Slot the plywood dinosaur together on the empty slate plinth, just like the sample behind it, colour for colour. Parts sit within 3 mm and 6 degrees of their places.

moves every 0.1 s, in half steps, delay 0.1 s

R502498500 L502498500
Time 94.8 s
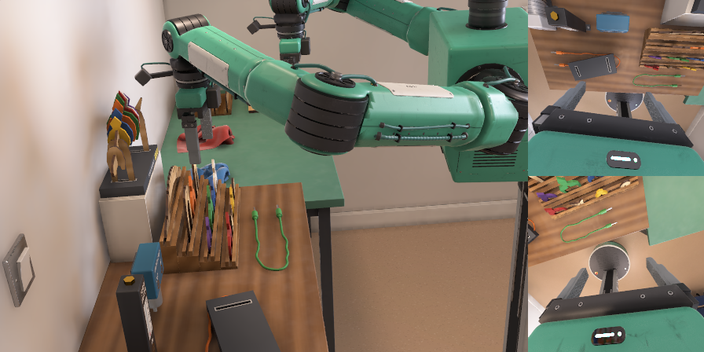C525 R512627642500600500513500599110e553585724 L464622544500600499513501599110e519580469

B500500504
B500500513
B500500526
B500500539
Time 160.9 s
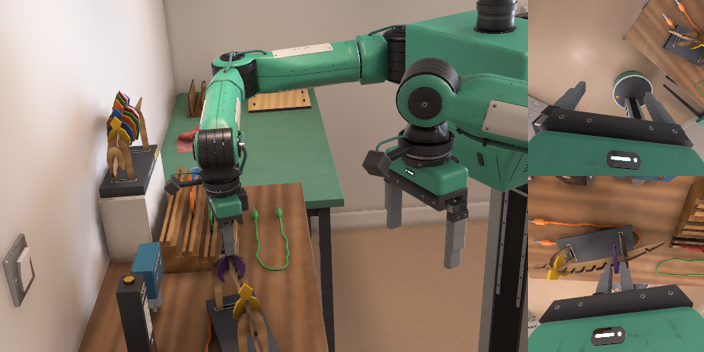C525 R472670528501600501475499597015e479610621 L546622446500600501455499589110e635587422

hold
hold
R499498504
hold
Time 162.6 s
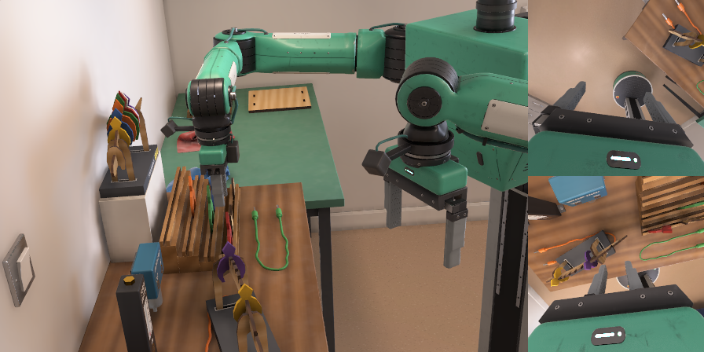C525 R468653551500600501512499599034e479601643 L546622446500600501455499589110e635587422

R489504579500536500500
R489506579500536500500
R490506577500534500500e520500566
R490508577500534500500
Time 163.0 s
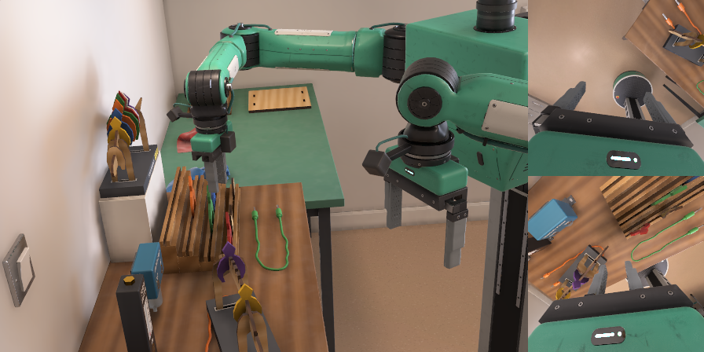C525 R466654568500600500539499592034e483602660 L546622446500600501455499589110e635587422

R490510577502536500500
R490512577502536500500
R490514577500534500500
R490516577500536500500
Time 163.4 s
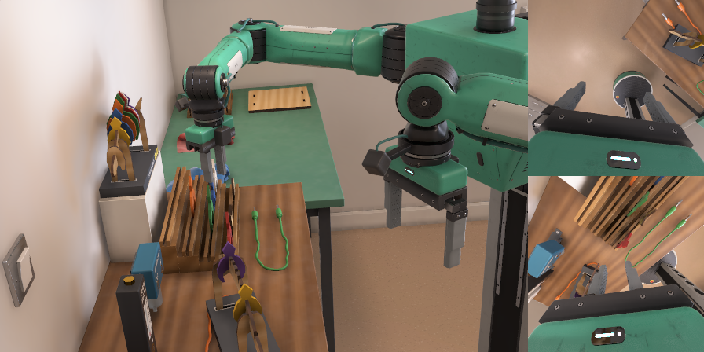C525 R463656585500600501562499578034e488603674 L546622446500600501455500589110e635587422

R490516577500536500500
R490518577500534500500
R488520577500534500500
R488522575500536500500
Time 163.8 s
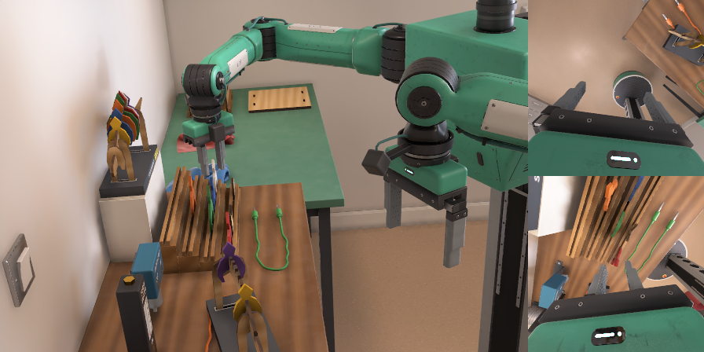C525 R461660603500600501581499558034e497606688 L546622446500600500455500589110e635587422

R490522575500536500500e536504544
R490526577502536500500e536502542
R490530577502536500500e534506538
R490534575500534500500e536506538
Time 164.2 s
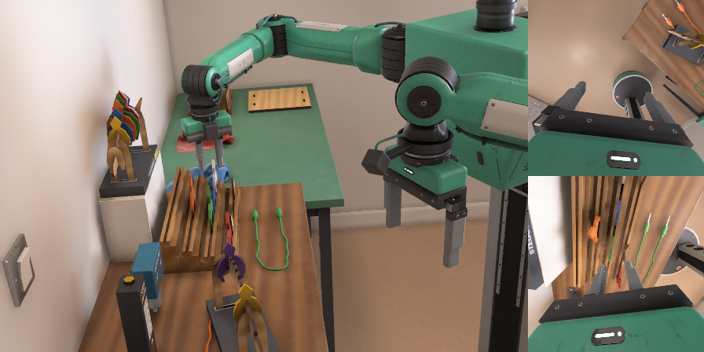C525 R458666620501600501594499534034e505607699 L546622446500600500455500589110e635586422

R490538575500534502500
R491548569500532502500
R493556560500528500500
R496556536500516500500
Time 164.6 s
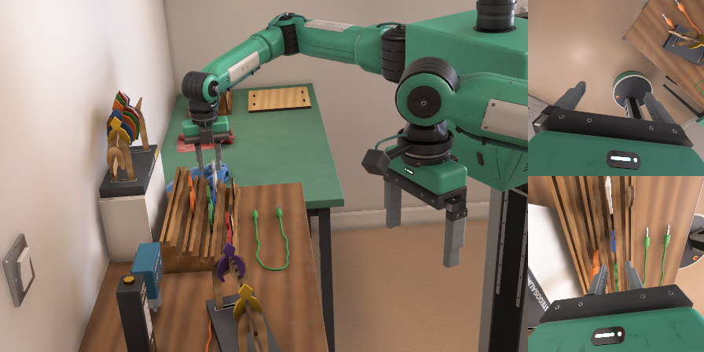C525 R455675636500600501600500508034e514608707 L546622446500600500455500589110e635587422

R500548510
R502534500
R502520498
R502512498
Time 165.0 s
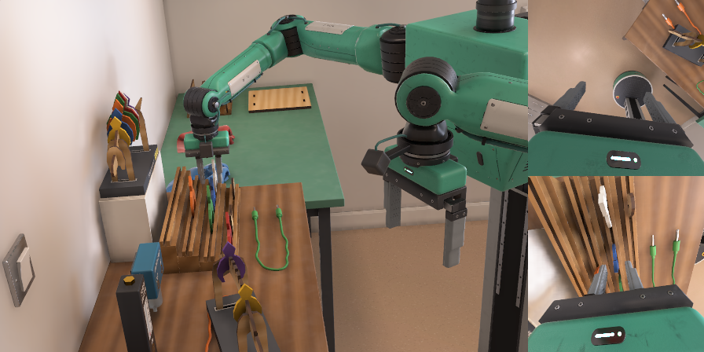C525 R455686641501600501600499501034e515610708 L546622446500600500455500589110e635587422

R502506500
R502502500
hold
hold
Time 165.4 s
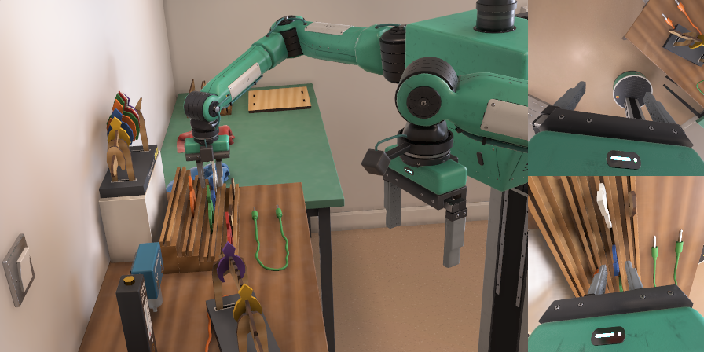C525 R455688641500600501600500501034e515610708 L546622446500600500455500589110e635587422

hold
hold
R502498498
R503498496
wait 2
